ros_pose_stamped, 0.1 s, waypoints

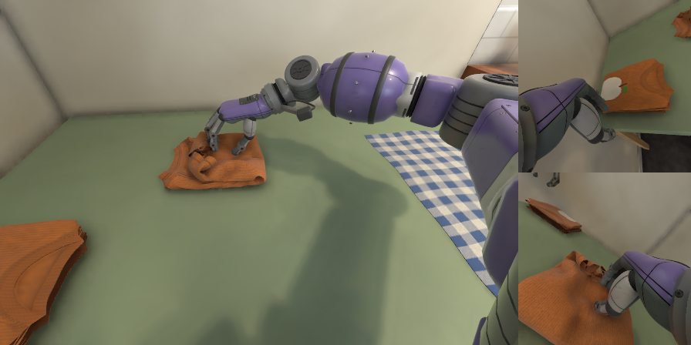R 574 -302 832, 23 30 -92, 56 74 38, 31, tips 15 22 124, 21 68 126, 4 69 125, -12 69 121. L 441 215 918, 0 0 -100, -99 13 0, 35, tips 15 -22 124, 21 -72 125, 4 -72 125, -12 -73 121. Base. Head -43 40. Camera 196 -58 1130, 56 -52 -64, -68 -73 0
right_pose: {position: {x: 0.5736, y: -0.3024, z: 0.8317}, orientation: {x: 0.312, y: 0.930, z: 0.184, w: 0.062}}
right_gripper: {position: 0.0309}
right_thumb: {thumb_x: 0.0147, thumb_y: 0.0224, thumb_z: 0.1237}
right_index: {index_x: 0.0209, index_y: 0.0680, index_z: 0.1255}
right_middle: {middle_x: 0.0040, middle_y: 0.0685, middle_z: 0.1253}
right_ring: {ring_x: -0.0124, ring_y: 0.0688, ring_z: 0.1214}
left_pose: {position: {x: 0.4409, y: 0.2153, z: 0.9178}, orientation: {x: -0.658, y: 0.753, z: -0.001, w: 0.001}}
left_gripper: {position: 0.0351}
left_thumb: {thumb_x: 0.0146, thumb_y: -0.0218, thumb_z: 0.1243}
left_index: {index_x: 0.0211, index_y: -0.0719, index_z: 0.1254}
left_middle: {middle_x: 0.0042, middle_y: -0.0719, middle_z: 0.1253}
left_ring: {ring_x: -0.0122, ring_y: -0.0725, ring_z: 0.1213}
base: {forward: 0.0000, left: 0.0000, turn_left: 0.000}
head: {pan: -0.749, tilt: 0.700}

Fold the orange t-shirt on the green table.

right_pose: {position: {x: 0.5748, y: -0.3012, z: 0.8309}, orientation: {x: 0.312, y: 0.928, z: 0.193, w: 0.064}}
right_gripper: {position: 0.0475}
right_thumb: {thumb_x: 0.0147, thumb_y: 0.0115, thumb_z: 0.1242}
right_index: {index_x: 0.0209, index_y: 0.0737, index_z: 0.1256}
right_middle: {middle_x: 0.0040, middle_y: 0.0736, middle_z: 0.1253}
right_ring: {ring_x: -0.0124, ring_y: 0.0739, ring_z: 0.1214}
left_pose: {position: {x: 0.4414, y: 0.2149, z: 0.9178}, orientation: {x: -0.658, y: 0.753, z: 0.000, w: 0.001}}
left_gripper: {position: 0.0349}
left_thumb: {thumb_x: 0.0148, thumb_y: -0.0224, thumb_z: 0.1243}
left_middle: {middle_x: 0.0042, middle_y: -0.0713, middle_z: 0.1253}
left_ring: {ring_x: -0.0121, ring_y: -0.0719, ring_z: 0.1213}
base: {forward: -0.0001, left: 0.0000, turn_left: 0.000}
head: {pan: -0.734, tilt: 0.700}
